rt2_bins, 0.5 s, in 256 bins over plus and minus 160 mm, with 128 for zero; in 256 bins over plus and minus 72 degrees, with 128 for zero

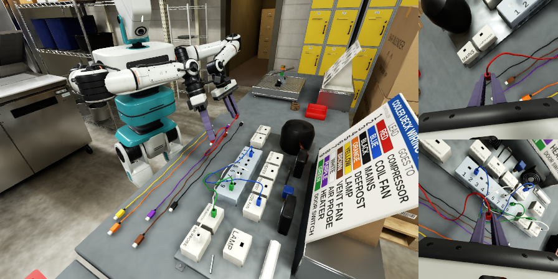R 507 8 181, 40 0 -92, 66 -69 29, 15. L 391 299 126, 34 22 -91, -17 -94 -29, 15. Base. Camera 971 -449 599, -60 58 -55, 71 71 -3

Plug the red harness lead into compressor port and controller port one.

0 145 213 128 156 116 105 255 159 141 132 110 103 152 255 128 128 128
